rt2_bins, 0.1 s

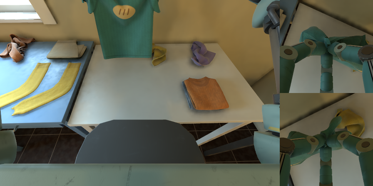R 704 -52 1162, 58 0 -82, -66 -58 -47, 2, tips 0 -10 143, 8 4 142, -7 3 142. L 701 208 1162, 57 0 -82, 67 -57 47, 1, tips 0 10 143, 7 -4 142, -7 -3 142. Base. Head 0 54. Camera 100 1 1284, 58 0 -82, 0 -100 0

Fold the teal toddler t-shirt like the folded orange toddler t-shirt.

0 128 128 128 128 128 128 206 128 128 128 128 128 128 128 128 128 128 128 128 128 128 128 203 128 128 128 128 128 128 128 128 128 128 128 128 128 128
